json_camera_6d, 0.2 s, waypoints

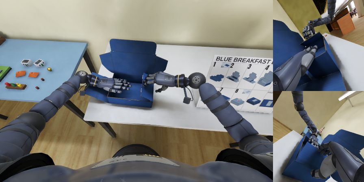R 81 -18 631, -46 31 83, -84 -44 -31, 66, tips 15 7 124, 21 89 125, 4 86 125, -13 88 122, -28 88 109. L -122 18 728, 45 57 69, -89 26 37, 28, tips 51 -105 74, 27 -143 97, 4 -153 102, -17 -145 97, -40 -123 85. Base. Head -1 58. Camera 636, 0 -53 -85
{"right": {"position": [0.081, -0.018, 0.631], "rotation": [-0.265, 0.845, -0.465, -0.845, -0.436, -0.310], "gripper": 0.066, "thumb": [0.015, 0.007, 0.124], "index": [0.021, 0.089, 0.125], "middle": [0.004, 0.086, 0.125], "ring": [-0.013, 0.088, 0.122], "little": [-0.028, 0.088, 0.109]}, "left": {"position": [-0.122, 0.018, 0.728], "rotation": [-0.028, 0.778, -0.628, -0.892, 0.264, 0.367], "gripper": 0.028, "thumb": [0.051, -0.105, 0.074], "index": [0.027, -0.143, 0.097], "middle": [0.004, -0.153, 0.102], "ring": [-0.017, -0.145, 0.097], "little": [-0.040, -0.123, 0.085]}, "base": [0.000, 0.000, 0.000], "head": [-0.021, 1.017]}

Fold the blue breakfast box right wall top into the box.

{"right": {"position": [0.081, -0.018, 0.632], "rotation": [-0.267, 0.844, -0.465, -0.845, -0.437, -0.308], "gripper": 0.067, "thumb": [0.015, 0.006, 0.124], "index": [0.021, 0.090, 0.125], "middle": [0.004, 0.086, 0.125], "ring": [-0.013, 0.088, 0.122], "little": [-0.028, 0.089, 0.109]}, "left": {"position": [-0.122, 0.025, 0.733], "rotation": [-0.030, 0.772, -0.634, -0.891, 0.268, 0.368], "gripper": 0.028, "thumb": [0.051, -0.105, 0.074], "index": [0.027, -0.143, 0.097], "middle": [0.004, -0.153, 0.102], "ring": [-0.017, -0.145, 0.097], "little": [-0.040, -0.123, 0.085]}, "base": [0.000, 0.000, 0.000], "head": [-0.021, 1.017]}
